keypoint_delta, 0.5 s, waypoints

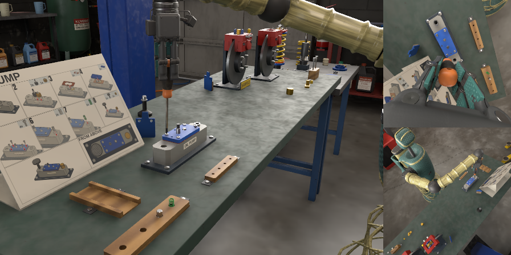R -64 206 955, 0 100 0, 27 1 -96, 31. Camera 453, 0 36 93, 100 0 0

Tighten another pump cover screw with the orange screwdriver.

R498502499503500491498500507
